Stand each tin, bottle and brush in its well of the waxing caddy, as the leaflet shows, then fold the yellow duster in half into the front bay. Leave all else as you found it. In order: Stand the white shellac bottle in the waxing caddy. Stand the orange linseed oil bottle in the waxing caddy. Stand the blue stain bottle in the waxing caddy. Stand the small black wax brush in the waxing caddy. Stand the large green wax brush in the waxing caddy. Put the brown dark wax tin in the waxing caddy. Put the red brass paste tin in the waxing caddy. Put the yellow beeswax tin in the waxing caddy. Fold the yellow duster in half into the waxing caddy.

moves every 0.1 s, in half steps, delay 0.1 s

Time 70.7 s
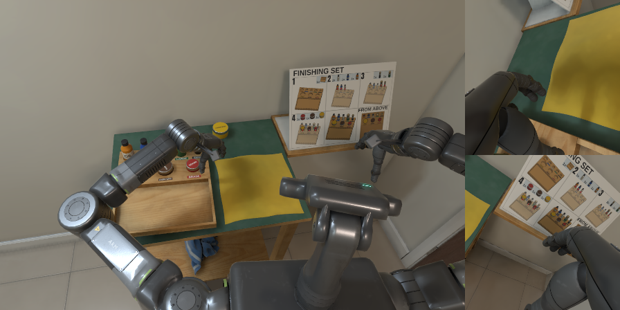C549 R601654385500600500493500600096t515488623i521606624m504606625r487607622l472604602e663606308 L493693417500600500447500415080t515501624i524406625m506406625r490460565l479461558e427658340

L526498606500468500500l500500501
L525496607503470500500r500500501
L516498609503470500500
L506500607503472500500
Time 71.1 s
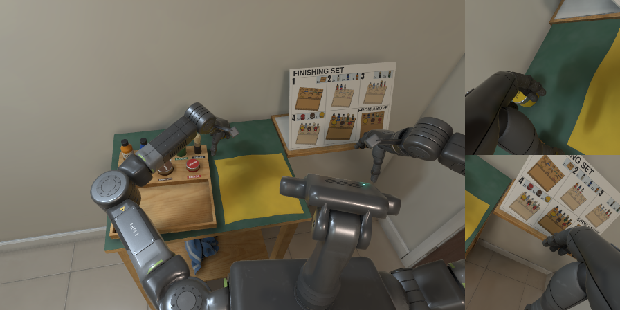C549 R601654385500600500492500600096t515488623i521606624m504606625r487607622l472604602e663606308 L498693436500600500464500407080t515501624i524406625m506406625r490460566l479461559e442657354

L497502602503474500500e588488549
L491502591501478502500
L488500567501486502500
L491500542502492499500
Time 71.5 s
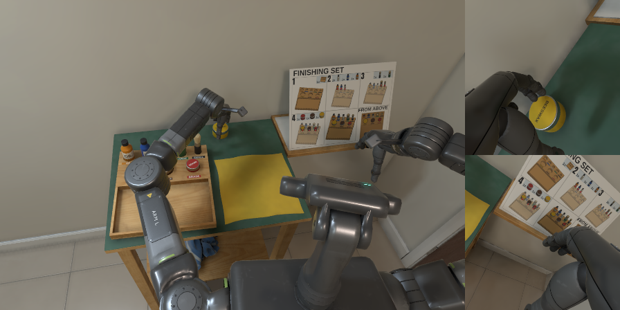C549 R601654385500600500492500600096t515488623i521606624m504606625r487607622l472604602e663606307 L497694458500600499482499402080t515501624i524406625m506406625r490460566l479461559e460655363

L491498518
L494498505503498500500
L496498498
hold
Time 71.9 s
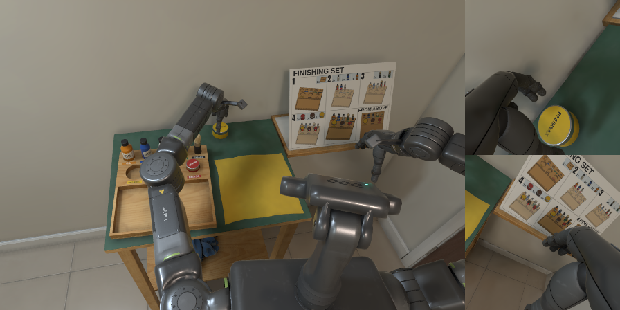C549 R601654384500600500492500600096t515488623i521606624m504606625r487607622l472604602e663606307 L496694460500600500483500401080t515501624i524406625m506406625r490460566l479461559e462655364

hold
L497512497t500498500i500502500m500503500
L497524497497500500500t500496500i500505500m500505500
L497532497t500496500m500505500
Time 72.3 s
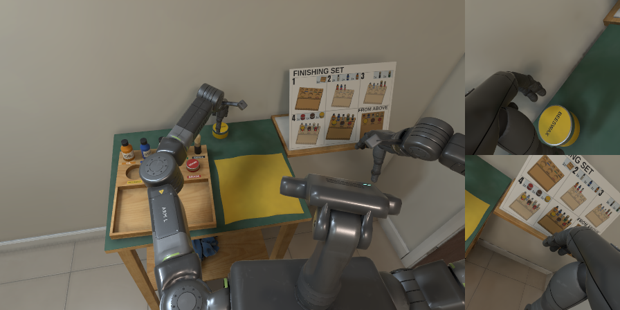C549 R601654384500600500492500600096t515488623i521606624m504606625r487607622l472604602e663606307 L496695460500600500484500401077t515500625i524407625m506408625r490460566l479461559e462656364

L499528498t500496500i500505500m500505500
L499518498t500496500i500505500m501505500
Lt500496500i500505500m501505500
Lt500496500i500505500m500505500
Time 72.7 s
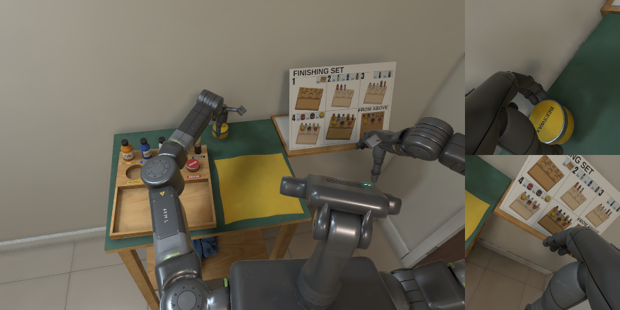C549 R601654385500600500492500600096t515488623i521606624m504606625r487607622l472604602e663606307 L496701460500600499483499401065t515494625i524414625m506414625r490460566l479461559e462658364

Lt500496500i500505500m500505500
Lt500496500i500505500m500505500
Lt500496500i500505500m500500501
Lt500499500i500501500m500501500
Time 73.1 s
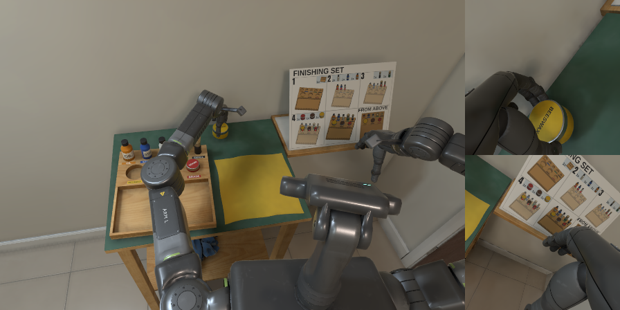C549 R601654384500600500492500600096t515488623i521606624m504606625r487607622l472604602e663606307 L496701460500600499483499401057t515491625i524419626m506419625r490460566l479461559e462658364

Lt501491500i499503500m500504499r500500499l500500499
Lt501483499i499507499m500508498r500500497l501500497
Lt501478498i499510499m500510498
Lt501480498r500500497l501499497
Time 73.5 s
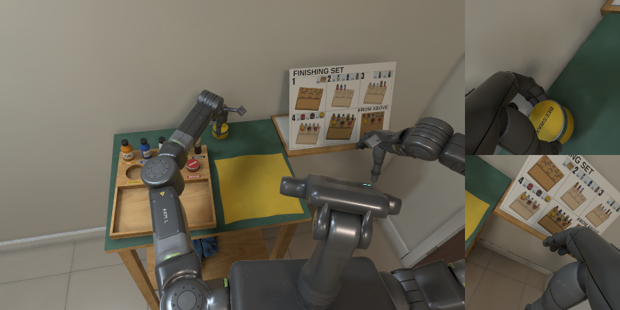C549 R601654384500600500492500600096t515488623i521606624m504606625r487607622l472604602e663606307 L496701460500600499483499401055t515490625i524420625m506419625r490460564l479461557e462658364

Lt501479497i499511499m500511498r500500497
L499492498l500500498
L499482498r500500497l500500498
L500466497
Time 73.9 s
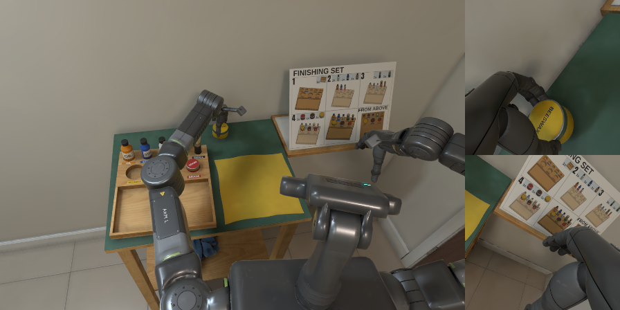C549 R601654384500600500492500600096t515488623i521606624m504606625r487607622l472604602e663606307 L496700460500600499483499401054t515489625i524420626m507420625r490460561l479460555e462658364

L499444496r500499497l500499498
L499424496
L499412498
L497412497r500499498l500499498e520448502
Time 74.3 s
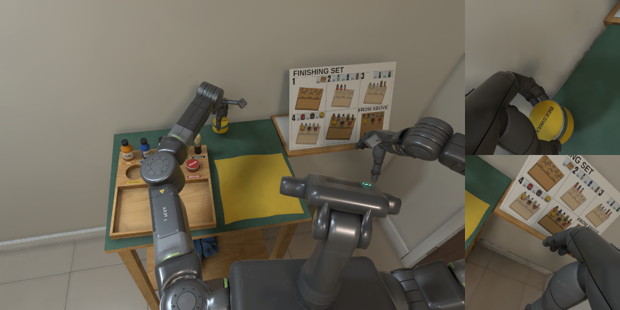C549 R601654384500600500492500600096t515488623i521606624m504606625r487607622l472604602e663606307 L496688460500600499483499401054t515489625i524420626m507420625r490459558l478459552e464651364

L491412492
L477416482500502500500
L456436464500514500500t502479497r499498499
L431454446500526500500
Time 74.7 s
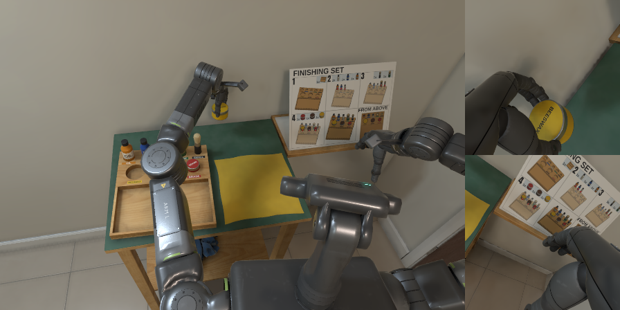C549 R601654384500600500492500600096t515488623i521606624m504606625r487607622l472604602e663606307 L493672458500600499482499402054t515489625i524420626m507420625r490458556l478458551e461643362

L415476433500532500500
L411490428500536500500
L413498427500540500500e411520450
L415500430499542498500e426516452
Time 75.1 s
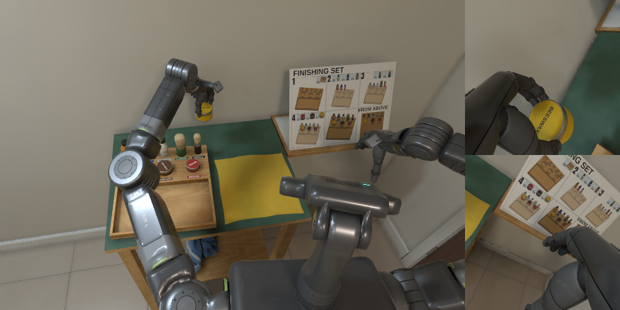C549 R601654384500600500492500600096t515488623i521606624m504606625r487607622l472604602e663606307 L477667445499600500460500408054t515489624i524420626m507420625r489457556l478458551e441646353

L417498432499540498500
L418500433499540498500
L421500433500540500500
L422498435500540500500
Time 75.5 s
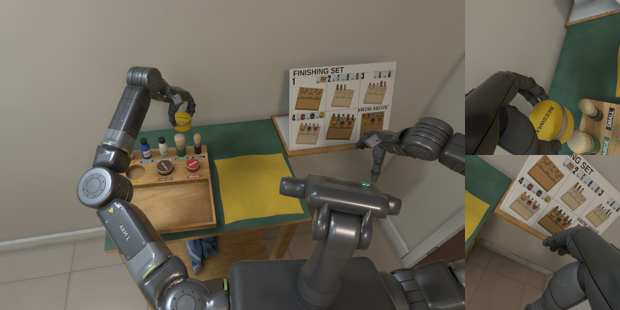C549 R601654384500600500492500600096t515488623i521606624m504606625r487607622l472604602e663606308 L460667431500600500436500424054t515489624i524420626m507420625r489457556l478458551e430650343

L419498435500540500500
L418498433497540500500
L414498429497540500500
L415500430500538500500e476496468
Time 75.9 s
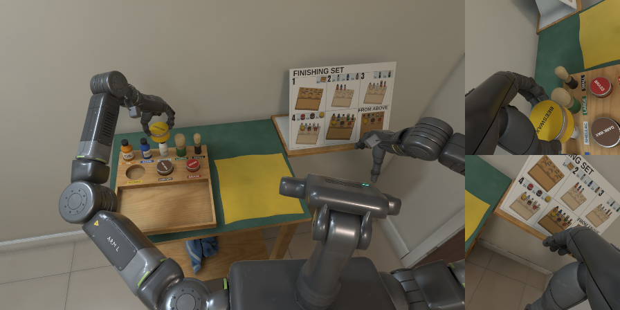C549 R601654384500600500492500600096t515488623i521606624m504606625r487607622l472604602e663606308 L444667417500600500416500445054t515489624i524420626m507420625r489457556l478458551e423651336

L423512436500532500500
L437524446498526501500
L458538462497516500500
L475544477
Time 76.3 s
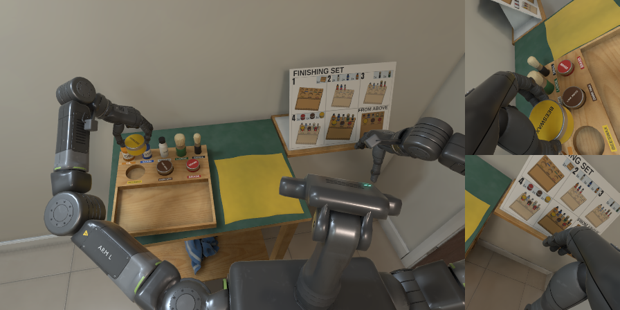C549 R600654384500600500492500600096t515488623i521606624m504606625r487607622l472604602e663606308 L429671405500600500407500464054t515489624i524420626m507420625r489457556l478458551e419653330

L488550489
L495552494
L500554497
L503552497
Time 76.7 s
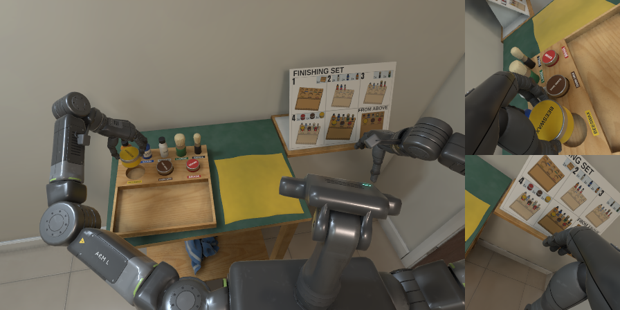C549 R600654384500600500492500600096t515488623i521606624m504606625r487607622l472604602e663606308 L426684403500600499406500465054t515489624i524420626m507420625r489457556l478458551e417658327

L502544499
L500532497
L502516499
hold
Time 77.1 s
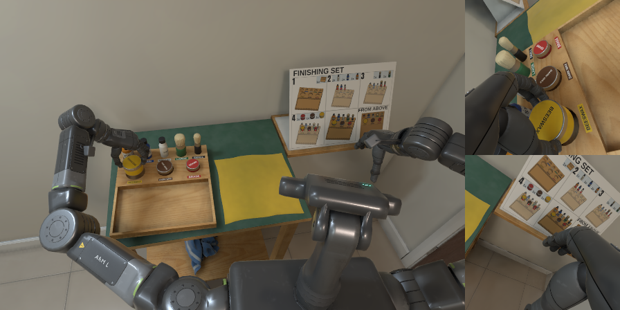C549 R600654384500600500492500600096t515488623i521606624m504606625r487607622l472604602e663606308 L426691402500600499406500465054t515489624i524420626m507420625r489457556l478458551e416661325

hold
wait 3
L503496497
hold
hold
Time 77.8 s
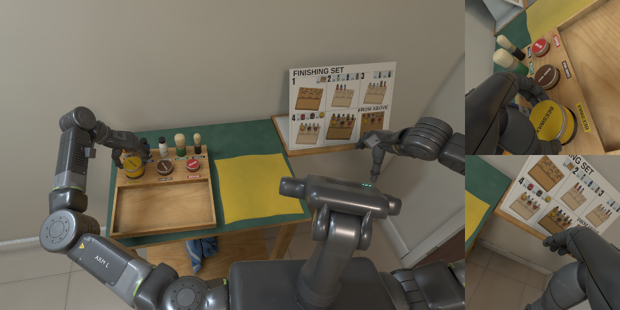C549 R600654384500600500492500600096t515488623i521606624m504606625r487607622l472604602e663606308 L427691402500600499406500465054t515489624i524420626m507420625r489457556l478458551e416661325

hold
L502498499
L502502499
L502506499
L502508499e497498497
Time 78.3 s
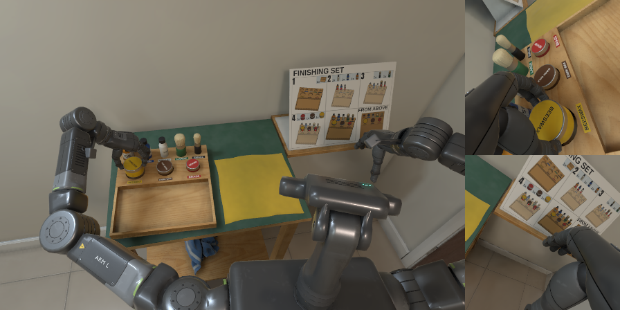C549 R600654384500600500492500600096t515488623i521606624m504606625r487607622l472604602e663606308 L427692403500600499406500465054t515489624i524420626m507420625r489457556l478458551e416662325

L502508499
L502508499
L502508499
L500508497
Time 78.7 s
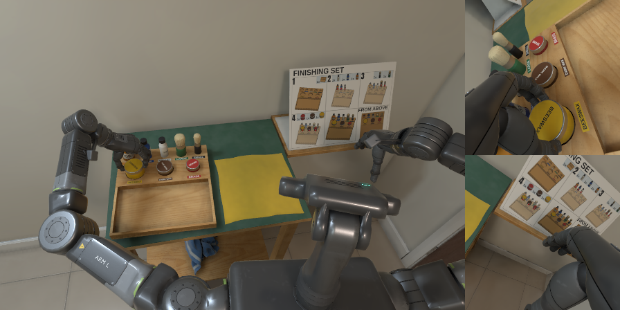C549 R600654384500600500492500600096t515488623i521606624m504606625r487607622l472604602e663606308 L427695403500600499406500465054t515489624i524420626m507420625r489457556l478458551e416662325

L500508497
L502508499
L502508499
L502508499
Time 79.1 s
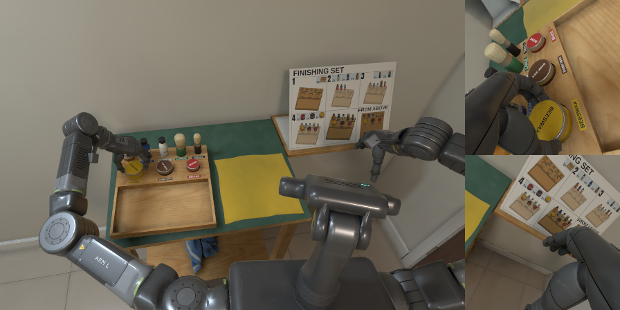C549 R600654384500600500492500600096t515488623i521606624m504606625r487607622l472604602e663606308 L427697403500600499406500465054t515489624i524420626m507420625r489457556l478458551e416663324

L502508499
L502508499
L500506497
L500504497
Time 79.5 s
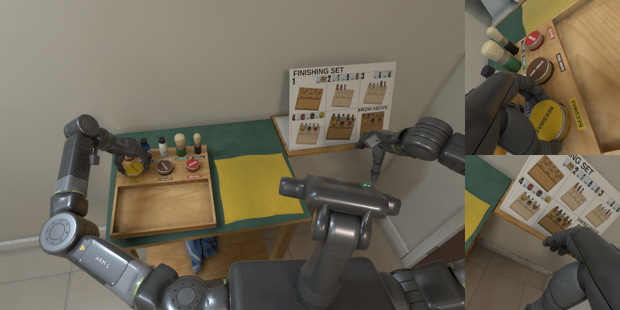C549 R601654384500600500492500600096t515488623i521606624m504606625r487607622l472604602e663606308 L427699403500600500406500465054t515489624i524420626m507420625r489457556l478458551e416664324

L502498499
hold
hold
Lt500479497
hold
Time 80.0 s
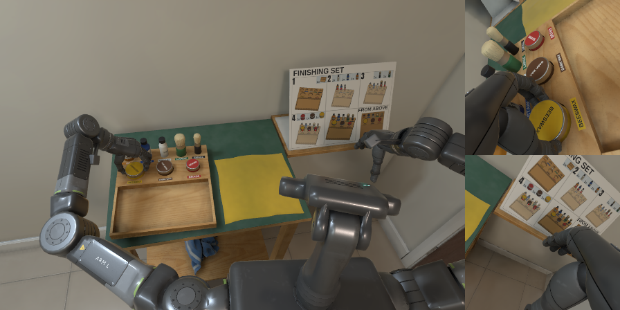C549 R601654384500600500492500600096t515488623i521606624m504606625r487607622l472604602e663606308 L427699403500600499406500465055t515489624i524420626m507420625r489457556l478458551e416664324

hold
L500498497t500485499i499508499m500508499
L500496497t500496500i500502500m500502500
Lt500501500i500499500m500499500
L500494497t500501500i500498500m500499500
L500492497t500501500i500498500m500498500
L502490499t500502500i500498500m500498500
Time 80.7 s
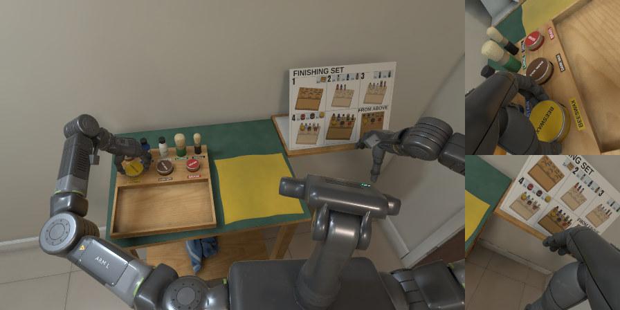C549 R600654384500600500492500600096t515488623i521606624m504606625r487607622l472604602e663606308 L426698403500600499406500465059t515492624i524418626m507418626r489457556l478458551e416663324

L502482499t500505500i500493500m500494500r500501502l500501501
L502474499t500504500m500494500r500502504l500501504
L502456499t500502500i499496500r501503505l501502506
L503444497r500501506l501500504
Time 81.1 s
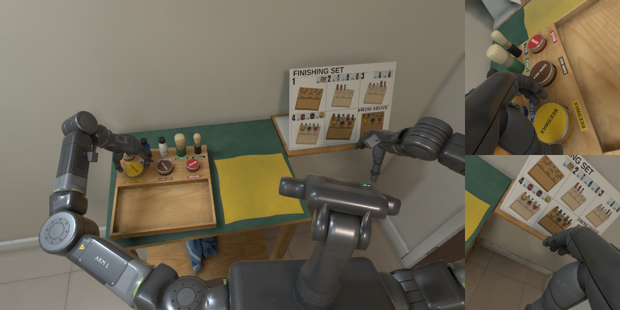C549 R600654384500600500492500600096t515488623i521606624m504606625r487607622l472604602e663606308 L426693403500600499406500465069t515496624i524412626m507412626r490459560l478460554e416662325

L503448497r500500504l500500503
L502464499r500499503l500500502
L502480499r500500502
Lr500500502l501500501
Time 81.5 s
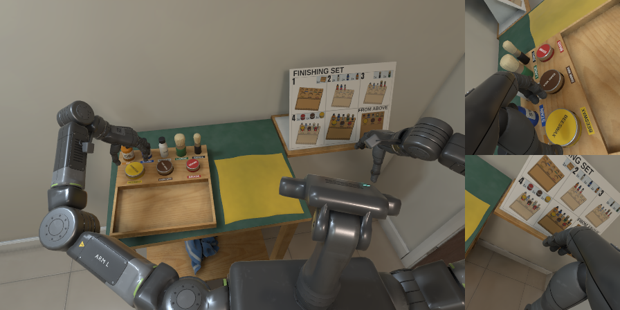C549 R601654384500600500492500600096t515488623i521606624m504606625r487607622l472604602e663606308 L427686403500600499406500465069t515496624i524411626m507411626r490459564l478460558e417659326

Ll501500501
Lr500501501
Ll500501501 B500500501
B496500510
B490499527
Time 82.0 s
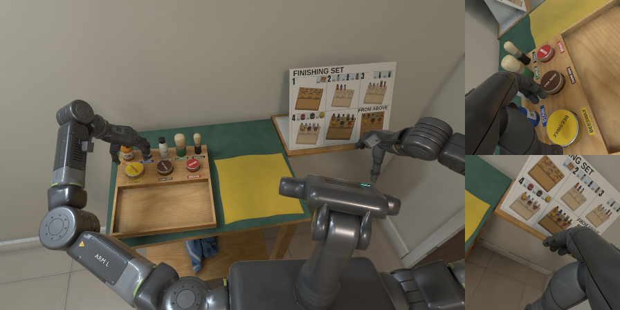C549 R600654385500600499492501600096t515488623i521606624m504606625r487607622l472604602e662606308 L426686402500600499407500464069t515496624i524411626m507411626r490460566l478461559e416659325

B484499546
B479498558
B477498564
B478498562
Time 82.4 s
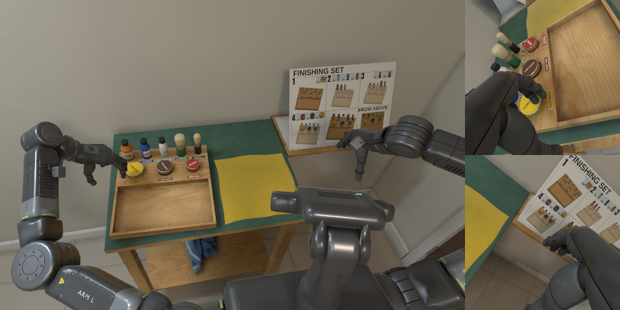C549 R584654383500600500477500597096t515488623i521606624m504606625r487607622l472604602e658606318 L409685374500600500413500450069t515496624i524411626m507411626r490460566l478461559e411659297

B481498553
B487499537
B493499519
hold
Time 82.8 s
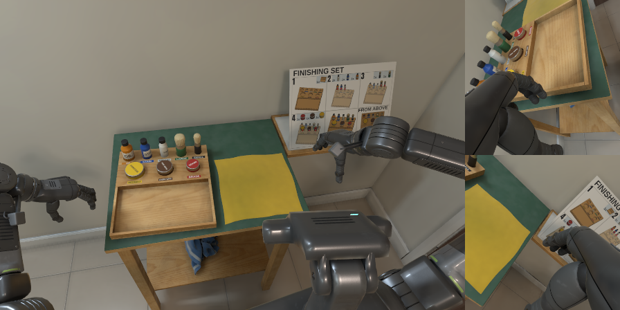C549 R572654381500600500465500594096t515488623i521606624m504606625r487607622l472604602e652606325 L400685351501600500420500441069t515496624i524411626m507411626r490460566l478461559e411659275

hold
hold
hold
hold
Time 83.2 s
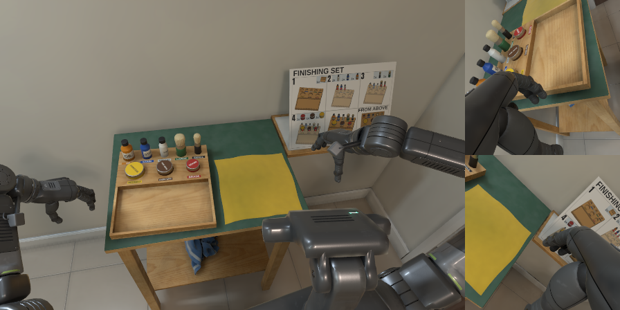C549 R572654382500600500466501594096t515488623i521606624m504606625r487607622l472604602e653606325 L400686352501600499419500441069t515496624i524411626m507411626r490460566l478461559e411659276

hold
hold
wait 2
Ri501500500r500495501
Rm501500500r500472499l501485506
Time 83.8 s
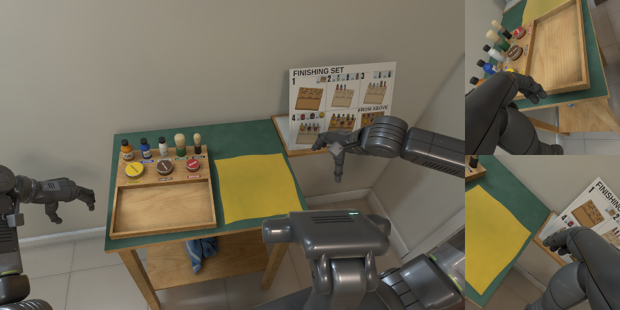C549 R572654382500600500466500594096t515488623i521606624m504606625r487607622l472604602e653606325 L400686352501600500419500441069t515496624i524411626m507411626r490460566l478461559e411659276

Ri502500500m502500500r501440477l505454502
Rr502443452l507438477
Rr505469449l506455454
Rr502494470l504484459
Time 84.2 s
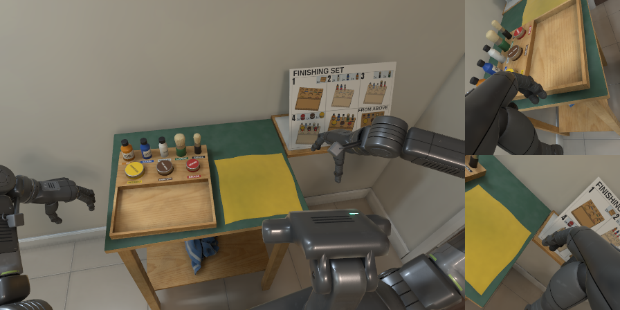C549 R572654382500600500466500594096t515488623i523605624m506606625r490541586l477544592e653606325 L400686352501600500419500441069t515496624i524411626m507411626r490460566l478461559e411659276

Rr500500493
Rr500500498l501500496
Rr500500498l501500498
R508496501501502502500
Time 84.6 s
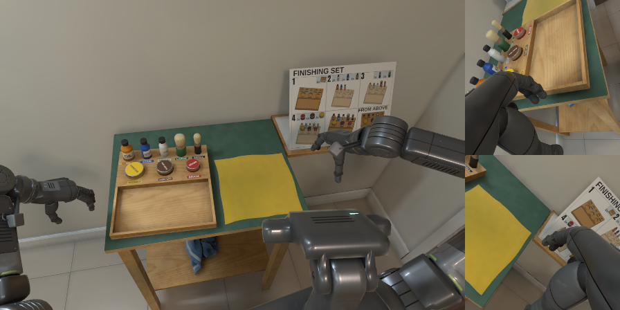C549 R572654382500600500466500594096t515488623i523606624m506606625r490540568l479538562e653606325 L400686352501600500419500441069t515496624i524411626m507411626r490460566l478461559e411659276

R517496504501504502500
R532494510503508503500r500500499
R544492515504512505500e523520484
R555492519504514507500e529528478
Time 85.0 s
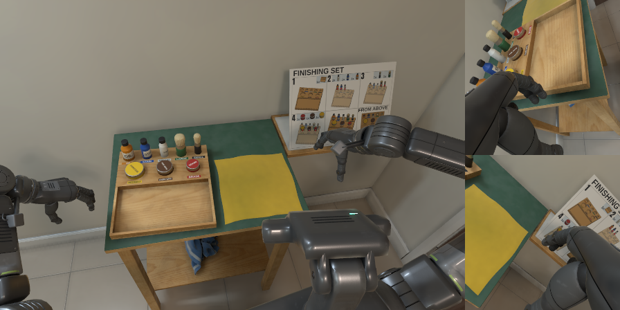C549 R576654384499600501469499595096t515488623i523606624m506606625r490540566l479539560e656609323 L400686352501600500419500441069t515496624i524411626m507411626r490460566l478461559e411659276

R565494521504516507500e535538479
R572500521502518509500e539550481
R576506522501520510500e540556482
R576514522500518513500e540566485
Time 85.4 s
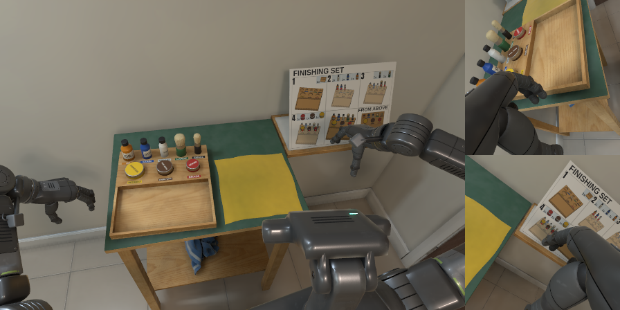C549 R589653388493600503481495598096t515488623i523606624m506606625r490540566l479539560e664619319 L400686352501600500419500441069t515496624i524411626m507411626r490460566l478461559e411659276

R573522522499518511500e539574488
R565532521499516511500e531582500
R551540523496512511500e523584509
R535546523495508512500e517588517
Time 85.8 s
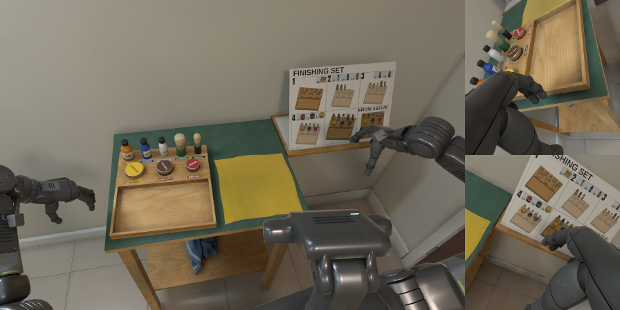C549 R603659394484599504493495600096t515488623i523606624m506606625r490540566l479539560e671636319 L400686352501600500419500441069t515496624i524411626m507411626r490460566l478461559e411659276

R516552523494504508500e506586532
R496552524495500507500e496582545
R478552524494496505500e485578554
R461544525494492502500e476570565
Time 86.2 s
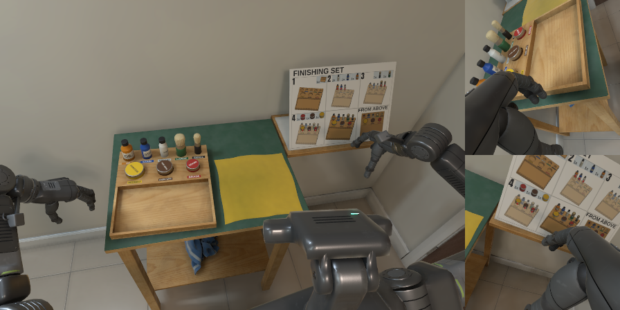C549 R604669399477597499495500600096t515488623i523606624m506606625r490540566l479539560e671653327 L400686352500600500419500441069t515496624i524411626m507411626r490460566l478461559e411659276

R448538525496488498500e467558569
R436526523499486496500e461542569
R430522519501484492500e455530571
R428512516503484487500e451518570
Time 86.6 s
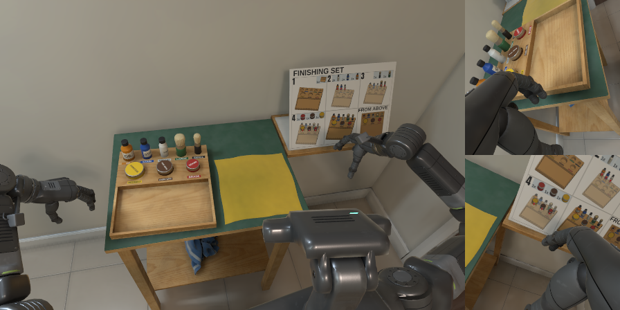C549 R593677404479598495487503599096t515488623i523606624m506606625r490540566l479539560e663663341 L400685352500600500419500441069t515496624i524411626m507411626r490460566l478461559e411659276

R431506514504486486500e450508565
R434496511505486488500e452496558
R440496509507486486500e453492553
R448492507507488486500e455488546
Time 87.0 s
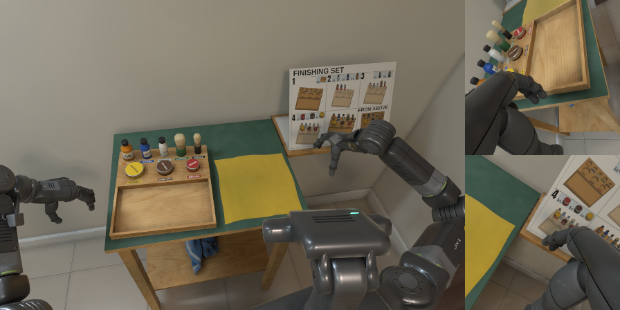C549 R579678407489599496476502597096t515488623i523606624m506606625r490540566l479539560e653663353 L400686352500600499419500441069t515496624i524411626m507411626r490460566l478461559e411659276

R456490503507490486500e463484536
R467492501507492489500e471486527
R474490501506494492500e478488521
R484492500e485492513
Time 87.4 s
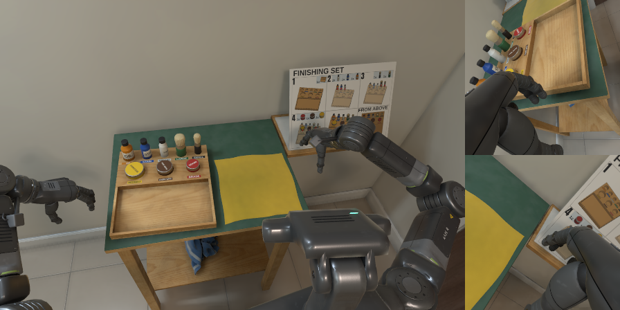C549 R570677408498600500470499595096t515488623i523606624m506606625r490540566l479539560e646660359 L400686352501600500419500441069t515496624i524411626m507411626r490460566l478461559e411659275

R494496500502498499500
hold
hold
hold
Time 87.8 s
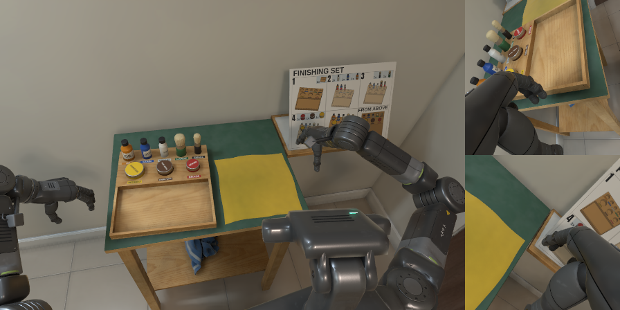C549 R569676408500600501469499595096t515488623i523606624m506606625r490540566l479539560e645660359 L400686352501600500419500441069t515496624i524411626m507411626r490460566l478461559e411659275

hold
hold
hold
R503496497
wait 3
R495504497t500505501i500491501m500494500 L514498504500498500500i500499500m500499500
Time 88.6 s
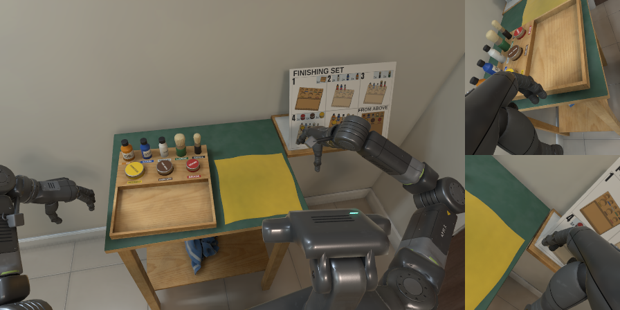C549 R569676408499600501469499595096t515488623i523606624m506606625r490540566l479539560e646660359 L400686352501600500419500441069t515496624i524411626m507411626r490460566l478461559e411659275

R486514496t500511501i500486501m500489500 L530500508500494500500
R474532493t500511501i501487500m500488500 L556502521500490500500
R462548492t500511500i501496500m500489500 L580502530500484500500
R450562490502502499500t500505500i500497500m500495500 L599504537500478500500
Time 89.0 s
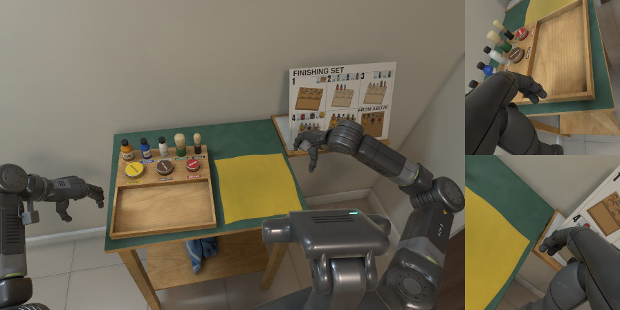C549 R564682407499600501468499595076t515501624i524591625m506593625r490540566l479539560e643662361 L410686356500600499424500435070t515496624i524411626m507411626r490460566l478461559e411661274

R445570491t500503500i500497500m500499500 L606506539502474499500
R455572490t500510500i499493500m500496499r500501498l500501498 L609506539503472500500e501504504
R474566493t500501500i500501500m500498500r499500500l500500499 L609504539502472499500e503500513
R489548496i500502500 L608502542502470499500e506500526
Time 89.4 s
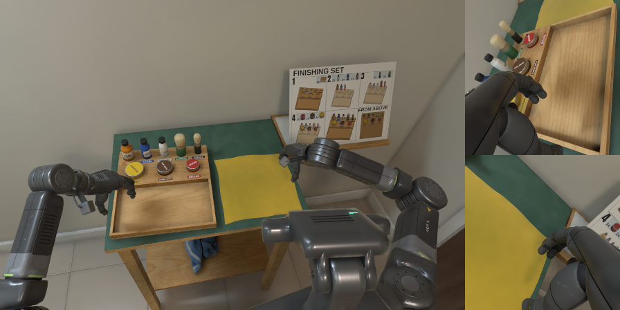C549 R555697406500600502469498595065t515508624i523587625m506588625r490540565l479539559e638669364 L431688365500600500437500422070t515496624i524411626m507411626r490460566l478461559e411662275

R497530497r500500501l500500501 L608506542502468499500e511502538
R500512500 L607506541500468500500
R502502499 L609504539502468499500
L610506541502468499500
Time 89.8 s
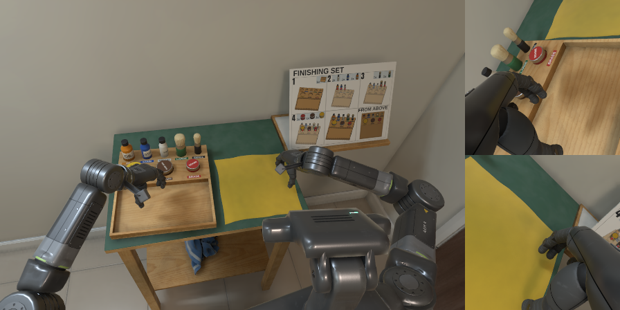C549 R554701405500600502469498595070t515504624i524589625m506589625r490540566l479539560e638671363 L453690375500600500456500410070t515496624i524411626m507411626r490460566l478461559e414662284

L607506541502466499500
L607506541500466500500
L607506541500468500500e549492584
L610504541503470500500e559490586
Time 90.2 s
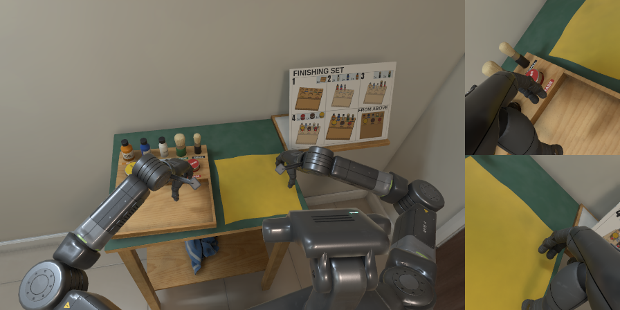C549 R554701406500600502469498595070t515504624i524589625m506589625r490540566l479539560e638671363 L475691384500600500478500402070t515496624i524411626m507411626r490460566l478461559e422662300

L607504541503472500500e568492587
L607506541502472499500e578494586
L603510539500474500500
L588518533500480500500
